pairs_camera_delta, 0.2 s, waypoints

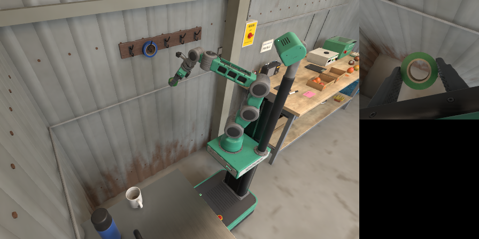R -39 -248 1253, -50 39 77, 37 -71 60, 61. Camera 1075, -1 -77 -64

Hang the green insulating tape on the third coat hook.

position x=+5 y=-68 z=+15 rotation rx=+3.6 ry=+1.5 rz=+9.1 grip=-10
